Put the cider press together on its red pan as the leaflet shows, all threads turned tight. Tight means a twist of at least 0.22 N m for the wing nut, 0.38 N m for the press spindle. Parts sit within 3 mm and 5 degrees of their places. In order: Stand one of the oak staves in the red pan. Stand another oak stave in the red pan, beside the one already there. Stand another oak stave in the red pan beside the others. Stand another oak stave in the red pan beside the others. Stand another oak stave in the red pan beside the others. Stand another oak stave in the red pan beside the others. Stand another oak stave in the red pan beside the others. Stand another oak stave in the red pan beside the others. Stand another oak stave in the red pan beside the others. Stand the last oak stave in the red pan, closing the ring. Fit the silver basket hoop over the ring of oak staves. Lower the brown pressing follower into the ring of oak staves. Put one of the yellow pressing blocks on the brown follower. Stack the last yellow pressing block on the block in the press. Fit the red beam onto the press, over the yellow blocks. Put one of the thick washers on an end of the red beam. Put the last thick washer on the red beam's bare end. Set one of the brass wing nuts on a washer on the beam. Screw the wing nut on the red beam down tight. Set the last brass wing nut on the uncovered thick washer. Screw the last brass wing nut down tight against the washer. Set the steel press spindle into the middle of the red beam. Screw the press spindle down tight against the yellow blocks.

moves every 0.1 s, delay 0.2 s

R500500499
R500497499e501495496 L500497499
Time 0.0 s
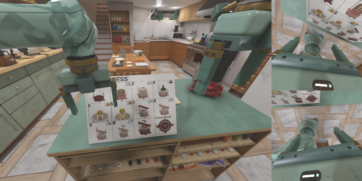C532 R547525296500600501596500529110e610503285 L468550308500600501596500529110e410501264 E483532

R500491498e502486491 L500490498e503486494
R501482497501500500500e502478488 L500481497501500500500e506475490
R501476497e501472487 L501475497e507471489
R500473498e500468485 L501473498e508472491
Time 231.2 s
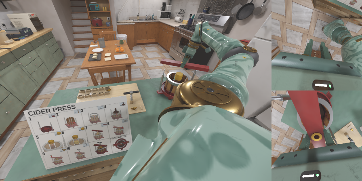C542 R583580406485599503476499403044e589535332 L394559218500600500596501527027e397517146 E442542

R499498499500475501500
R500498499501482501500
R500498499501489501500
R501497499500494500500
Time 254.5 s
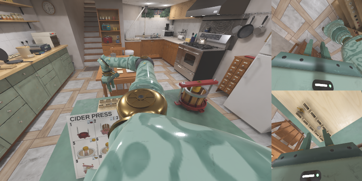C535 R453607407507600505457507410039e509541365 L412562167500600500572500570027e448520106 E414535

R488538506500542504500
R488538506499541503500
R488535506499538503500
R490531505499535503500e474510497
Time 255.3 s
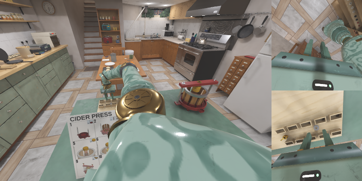C535 R445634412501600500401501487039e489548364 L412562167500600500572500570027e448520106 E414535

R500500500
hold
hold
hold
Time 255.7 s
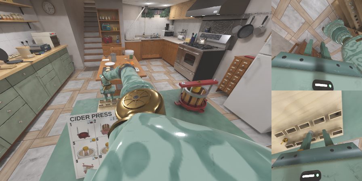C535 R445635412500600500400500490039e489549364 L412562167500600500572500570027e448520106 E414535

hold
R509499504500497500497
R517501507500494500500
R519510508501493500500
R516519507501495500500
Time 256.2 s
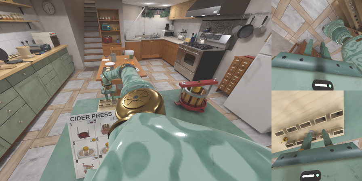C535 R448635413500600500401500486036e491549364 L412562167500600500572500570027e448520106 E414535

R509522504500497500500
R504519502
R500512500
hold
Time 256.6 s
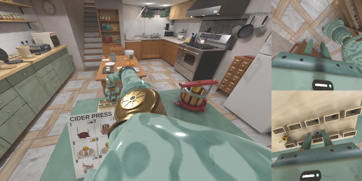C535 R452643415500600500402500481036e488553363 L412562167500600500572500570027e448520106 E414535

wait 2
R501500500
R501501500
R500502500
R500502500
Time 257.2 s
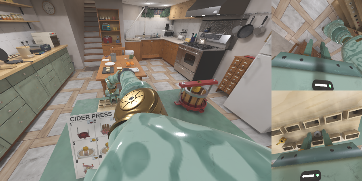C535 R452644415500600500402500481036e488554363 L412562167500600500572500570027e448520106 E414535

R500502500
R500500500
hold
hold
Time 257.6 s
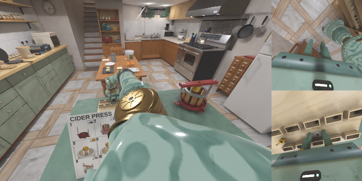C535 R452645415500600500402500481036e487555363 L412562167500600500572500570027e448520107 E414535

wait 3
R500499500
R500499500500500500464
hold
hold
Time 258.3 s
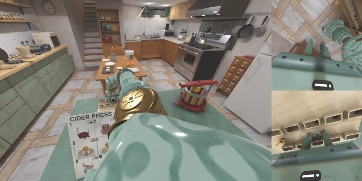C535 R452645415500600500402500481034e487554362 L412562167500600500572500570027e448520106 E414535

hold
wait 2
R500492500
R500484500
R501473499
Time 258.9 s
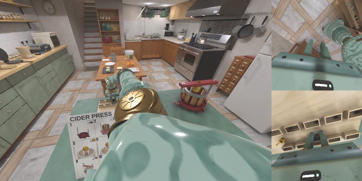C535 R452644415500600500402501481021e488554363 L412562167500600500572500570027e448520106 E414535

R501468499
R501471499
R500479499
R499489500
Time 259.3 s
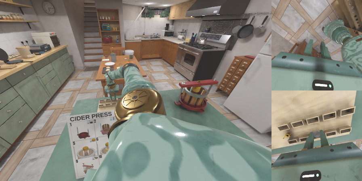C535 R452632415500600501402500481021e495547365 L412562167500600500572500570027e448520106 E414535

hold
hold
hold
B499500499
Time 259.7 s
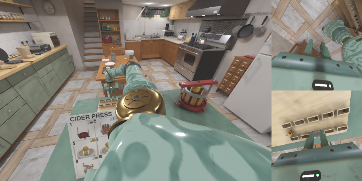C535 R452630415500600500402500481021e495546365 L412562167500600500572500570027e448520106 E414535

B493498496
B481494488
B467491480
B457489474
B453488472
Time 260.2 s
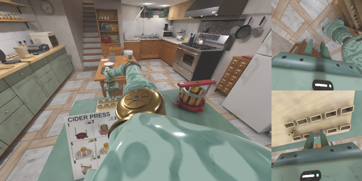C535 R453630415501600501402501481021e500546366 L412563167500600500572500570027e451520108 E414535

R501499499 B454488472
B459489476
B469492481
B482495489
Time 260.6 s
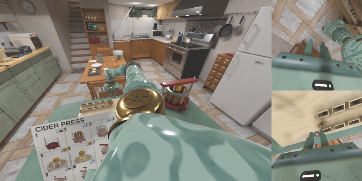C535 R452630415500600500402500481021e498546365 L411562167500600500572501570027e449520107 E414535

B491497494
B489494493
B480489487
B470485480
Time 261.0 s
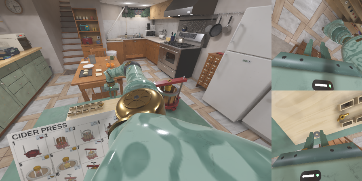C535 R452630415500600500402500481021e497546365 L412562167500600500572500570027e449520107 E414535

B464482476
B461481474
B462481474
B466483477
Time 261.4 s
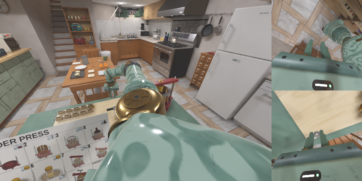C535 R452630415500600500402500481021e498546365 L411562167499600500572501570027e449520108 E414535

B473486482
B482491488
hold
hold
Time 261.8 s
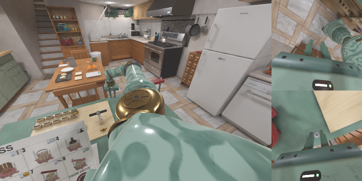C535 R452630415500600500402500481021e495546364 L411562167499600499572501570027e447520106 E414535

hold
hold
hold
hold
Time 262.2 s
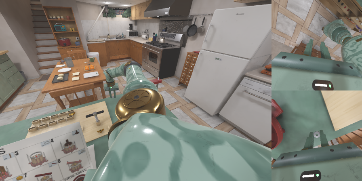C535 R452630415501600500402501481021e496546365 L412562167500600500572500570027e449520107 E414535

hold
hold
hold
hold
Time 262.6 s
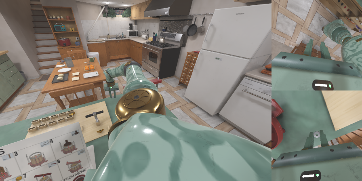C535 R452630415500600500402500481021e496546365 L412562167500600500572500570027e448520106 E414535

R501491500
R503480500
R513469503
R525462506
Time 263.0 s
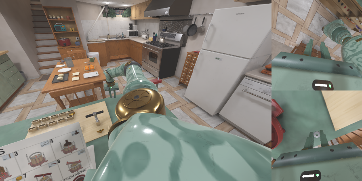C535 R452627415500600500402500481021e498545365 L412562167500600500572500570027e448520106 E414535

R541464510
R554469513
R560473514
R561474515
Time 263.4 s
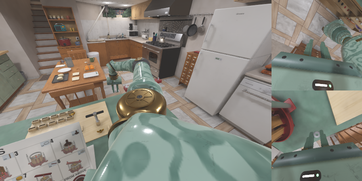C535 R465613418500600501402500481021e513541365 L412562167500600500572500570027e448520106 E414535

R561473515500499500500e533493492
R561473515e528494492
R560474514
R560474513
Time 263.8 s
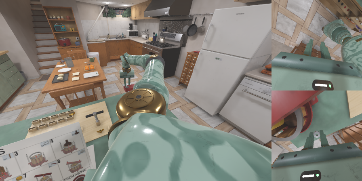C535 R490602424500600500402500481021e528538361 L411562167500600500572500570027e448520106 E414535

R561474508
R562474502
R562474495501500500500
R560474489e531488482
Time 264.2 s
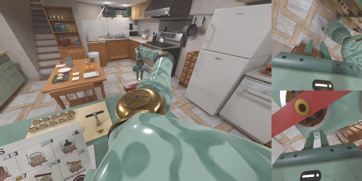C535 R516591428500600500402500481021e536532358 L412562167500600500572500570027e448520106 E414535

R555477486
R546481486
R532491490
R518501494
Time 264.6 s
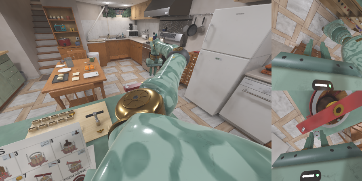C535 R539581423500600501402500481021e547527350 L411562167500600500572500570027e448520106 E414535

R508504498
hold
R500500500
hold
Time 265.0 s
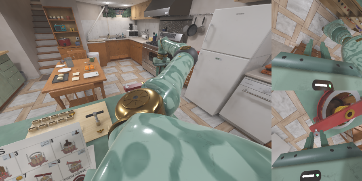C535 R546580421500600500402500481021e549527349 L412562167500600500572500570027e448520106 E414535

hold
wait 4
R501504502500500499500
R502508503500500498500
R501510504499500498500
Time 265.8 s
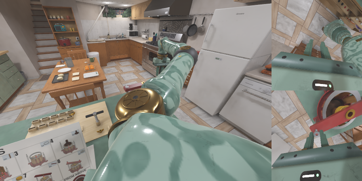C535 R546580421500600500402500481021e549527349 L412562167500600500572500570027e448520106 E414535

R501509503
hold
R501501500
hold
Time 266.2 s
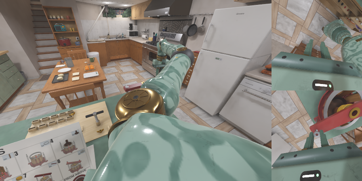C535 R547584422502600499402502481021e547529351 L412562167500600500572500570027e448520106 E414535

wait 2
R500500500
R500501499
R500503499
R501504500
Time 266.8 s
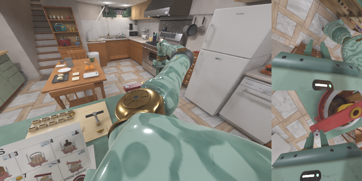C535 R547585422502600499402502481021e547529351 L412562167500600500572500570027e448520106 E414535

R500505500
R500505500
R501505500
R501505500
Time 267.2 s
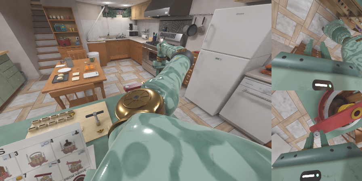C535 R547587422502600499402502481021e548530351 L412562167500600500572500570027e448520106 E414535

R501505500
R500505500
R500505500
R501505500
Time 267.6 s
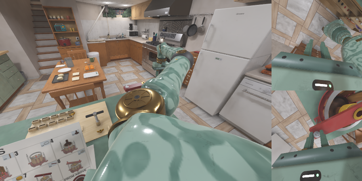C535 R547589422502600499402502481021e548531351 L412562167500600500572500570027e448520106 E414535

R501505500
R501505500
R500500500
hold
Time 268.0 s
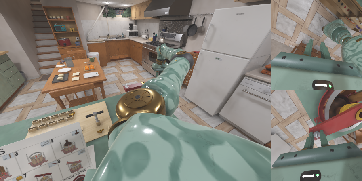C535 R547591423502600499402502481021e548532351 L412562167500600500572500570027e448520107 E414535

hold
R501500500
hold
hold
R501500500500500500515
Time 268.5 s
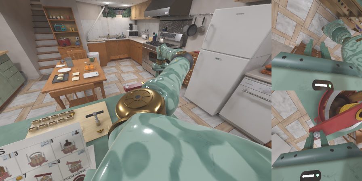C535 R547590422502600499402502481021e548532351 L412562167500600500572500570027e448520106 E414535

hold
hold
hold
hold
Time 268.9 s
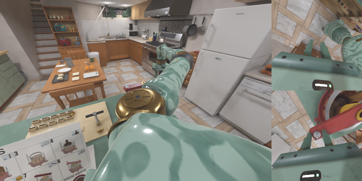C535 R547591422502600499402502481036e548532351 L412562167500600500572500570027e448520106 E414535

R500494500
R500486500
R500476500
R500469499
R500471499
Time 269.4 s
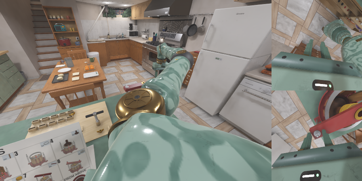C535 R547585422502600499402502481036e547529350 L412562167500600500572501570027e448520106 E414535

R500478500
R500488501
hold
R500499500
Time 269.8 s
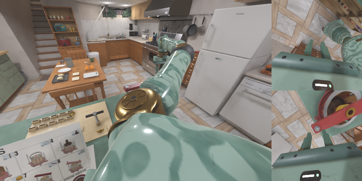C535 R547576422502600500402502481036e546523351 L412562167500600500572501570027e448520106 E414535

hold
hold
B503501507
B510505521
B518509538
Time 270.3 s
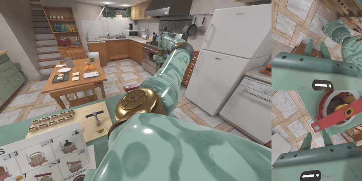C535 R547575422502600499402502481036e545523351 L412562167500600500572500570027e448520106 E414535

B525511551
B528513558
B529514560
B527513556
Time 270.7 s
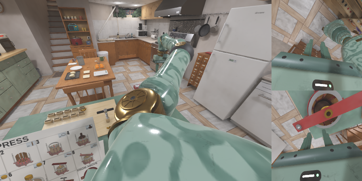C535 R547575422502600499402502481036e546523351 L412562167500600500572500570027e449520106 E414535

B522510546
B515507530
R502501500500500500500
hold
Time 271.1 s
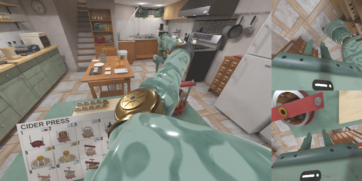C535 R547575423503600499402502481036e545523351 L412562167500600500572500570027e449520106 E414535

hold
hold
R498499500
hold
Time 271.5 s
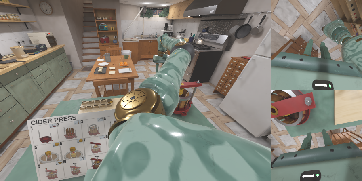C535 R547576422502600499402502481036e545523350 L411562167499600500572501570027e448520106 E414535

hold
R500501500
R492504499
R482509498500499500500
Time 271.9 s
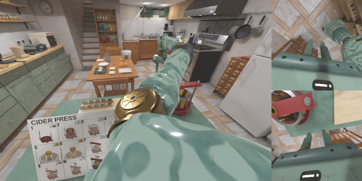C535 R547576422502600499402502481036e546523351 L411562167500600500572500570027e448520106 E414535

R469516496500498500500
R459522495500498500520
R449528494500498501500
R443531494499497501500e491517509
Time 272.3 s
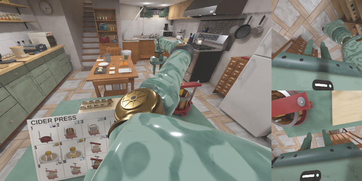C535 R535582421503600500402503479038e546525351 L411562167500600500572500570027e448520106 E414535

R440531493499497501500e487520511
R440531493500497501500e483519513
R441532493500497501500e479517513
R441532493500497501500e474515514
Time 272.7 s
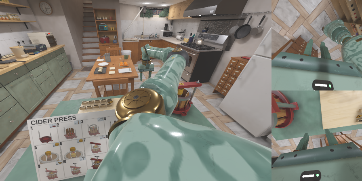C535 R514594419502600499403502475056e541532355 L412562167500600500572500570027e448520106 E414535

R441532494500497501500e469516515
R441531494500497500500e464514514
R441531494501497500500e461513513
R441532493501497501500
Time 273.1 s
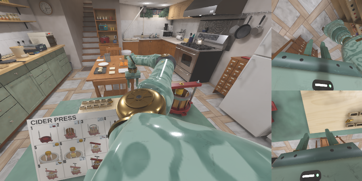C535 R486609417501600499404501471056e528539361 L411562167500600500572500570027e448520106 E414535

R440531494500497501500
R442531494500497501500
R447529495501497501500
R455525495
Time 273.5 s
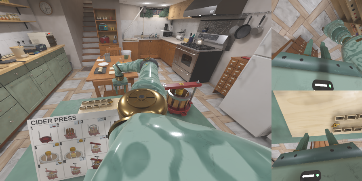C535 R461623414501600499406500466056e507543365 L412562167500600500572500570027e448520106 E414535

R467519497501499501500
R478513498
R489506500500499500500
R496502500500499500500
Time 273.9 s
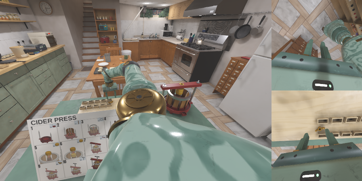C535 R447631413500600500407500464056e490547364 L412562167500600500572500570027e448520106 E414535

hold
hold
hold
hold
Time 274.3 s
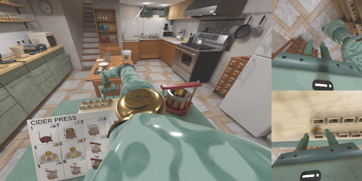C535 R445632413500600500407500463056e489548364 L411562167500600500572500570027e448520106 E414535

R502505502500497500500
R504513504500494500500
R504521504501494500500
R502525503501495501500
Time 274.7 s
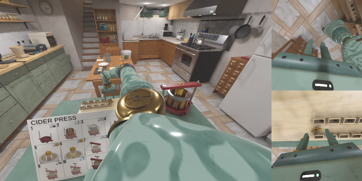C535 R446636414500600500409500459056e487549363 L411562167500600500572500570027e448520106 E414535

R501522502
R501515501500499500500
R501507500
hold
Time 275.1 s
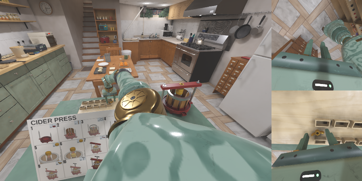C535 R446644415500600500411500455056e482556361 L412562167500600500572500570027e448520106 E414535

hold
R500500500500500500460
R500500500500500500460
R500500500500500500460
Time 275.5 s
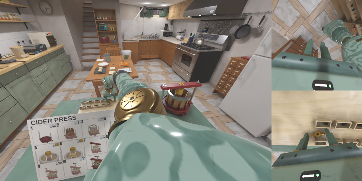C535 R446644415500600500411500455051e482556361 L411562167500600500572500570027e448520106 E414535

R500500500500500500490
R500500500500500500490
R501500500500500500490
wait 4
R500490500
R500477500
